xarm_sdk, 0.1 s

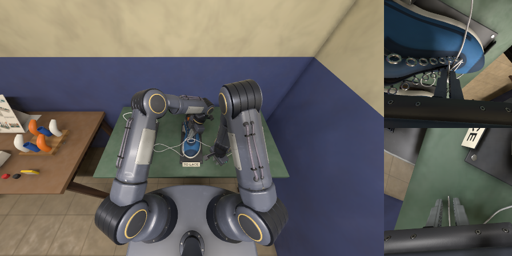R 348 -150 35, 0 0 -100, 86 51 0, 20. L 467 9 138, -22 35 -91, -93 -36 8, 4. Base. Head 0 54. Camera 47 0 803, 59 0 -81, 0 -100 0
right.set_servo_cartesian([348.1, -150.4, 35.4, 179.8, 0.2, 120.8])
right.set_gripper_position(152)
left.set_servo_cartesian([467.5, 9.1, 138.1, 174.8, 23.9, -70.9])
left.set_gripper_position(31)
base.move(0.0, 0.0, 0.0)
head.move(0.0, 54.0)

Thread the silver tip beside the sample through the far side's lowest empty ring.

right.set_servo_cartesian([349.0, -170.7, 50.8, 179.8, 0.1, 134.8])
right.set_gripper_position(106)
left.set_servo_cartesian([470.3, 3.0, 135.6, 175.1, 21.7, -71.8])
left.set_gripper_position(0)
